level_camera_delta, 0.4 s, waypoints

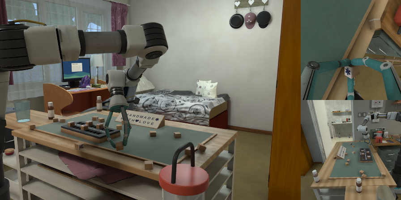R -110 345 968, 16 85 -50, -55 -34 -76, 19, tips 0 -6 200, 6 4 200, -31 18 202. Base. Camera 398, 0 17 99, 100 0 0

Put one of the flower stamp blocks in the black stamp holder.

R421458608528473530485t500502500i497499499m504498500 B500500500
